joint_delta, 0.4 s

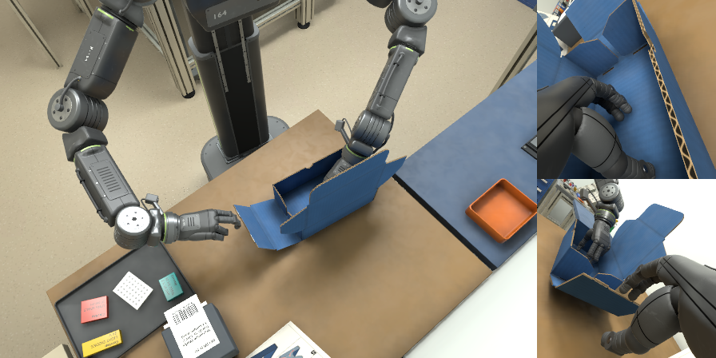R joints 37 54 -42 73 128 -64 -86, 532 -268 106, 14 44 -89, 26 85 46, 47, tips 13 10 104, 20 69 105, 5 70 105, -8 33 55, -18 33 50. L joints 66 28 -95 78 88 -35 -25, 530 23 14, 1 0 -100, -34 94 -1, 57, tips 12 -1 104, 19 -72 105, 5 -70 104, -8 -34 54, -18 -33 49. Torso joints 802. Base. Camera 893 -281 938, -45 17 -88, 45 89 -6

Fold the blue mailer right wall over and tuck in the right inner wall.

R485479494457483495466492t500506500i499495500m500495499r500500499l500500500 L487491498481505505483496t501495500i501499500m500497501r500500500l499500499 T499
